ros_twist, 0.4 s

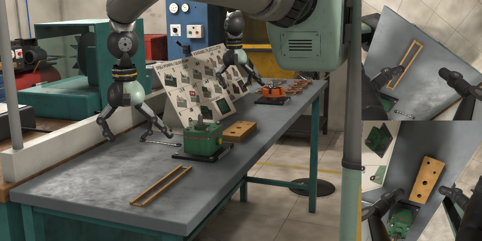R 405 -383 172, 0 -1 -100, -91 -41 0, 60, tips 0 -40 137, 23 101 131, 0 38 138, -23 102 129. L 414 377 179, 1 1 -100, 87 49 1, 60, tips 0 40 137, 23 -102 129, 0 -38 138, -23 -101 131. Base. Camera -204 1329 511, 43 -87 -25, -90 -44 -4

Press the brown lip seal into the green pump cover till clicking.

finished: true
